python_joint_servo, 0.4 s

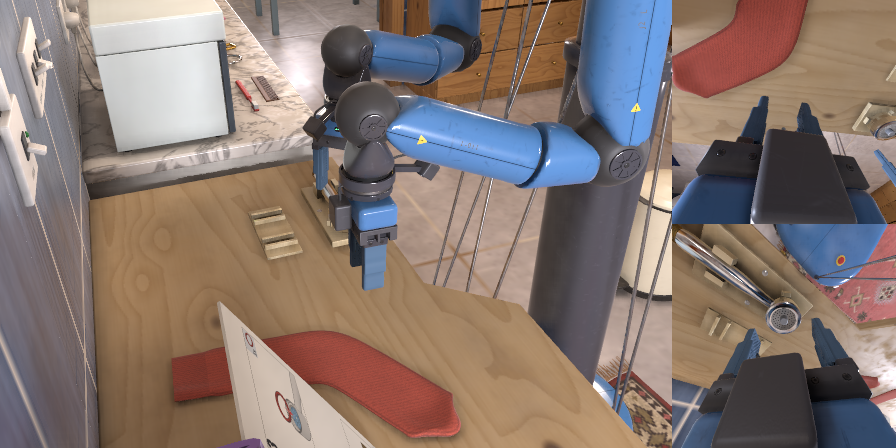R joints -35 -11 122 -1 -108 163, 326 -70 94, 3 3 -100, -78 62 -1, 75. L joints -7 -11 122 1 -110 7, 367 163 99, 0 0 -100, 0 -100 0, 43. Torso joints 740. Base. Camera 586 830 636, -22 -81 -55, -96 27 -2
right.servo_j([-0.603, -0.196, 2.121, -0.013, -1.883, 2.838])
right.gripper.move(0.075)
left.servo_j([-0.125, -0.193, 2.127, 0.014, -1.918, 0.130])
left.gripper.move(0.043)
torso.move(0.740)
base.move(0.000, 0.000, 0.000)

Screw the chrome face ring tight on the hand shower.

right.servo_j([-0.604, -0.193, 2.324, -0.010, -1.988, 2.826])
